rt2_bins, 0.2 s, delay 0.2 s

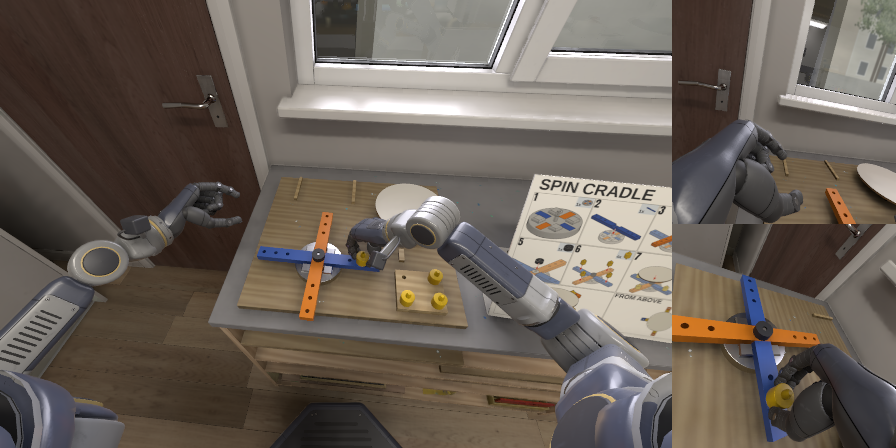R 460 -62 68, -2 2 -100, 71 71 0, 22, tips 15 28 124, 23 65 125, 7 64 125, -10 43 56, -22 42 51. L 500 218 199, 36 -77 -53, -92 -19 -36, 27, tips 15 -18 124, 15 -76 126, 6 -44 74, -10 -40 66, -22 -40 59. Base. Head 0 50. Camera 109 1 605, 65 0 -76, 0 -100 0

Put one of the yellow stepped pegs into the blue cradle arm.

0 128 128 128 128 128 128 237 129 129 127 128 127 128 128 127 127 128 128 128 128 128 128 128 128 128 128 128 128 183 128 128 128 128 128 128 128 128 128 128 128 128 128 128 128 128 128 128 128 128
